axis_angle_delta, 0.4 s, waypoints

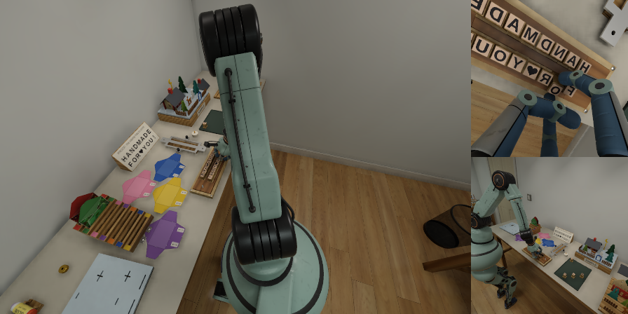R 220 -364 55, 34 -1 -94, 1 -100 1, 33, tips 0 29 102, 19 11 147, -20 11 147. Base. Head -73 51. Camera -6 137 728, 18 -61 -77, -96 -29 0

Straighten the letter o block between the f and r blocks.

position: 0.0 0.0 0.0; gripper: 3.0; thumb: 0.0 0.0 0.0; index: -0.2 -0.2 0.1; middle: 0.3 -0.1 0.1
base: 0.0 0.0 0.0
head: 0.1 0.0
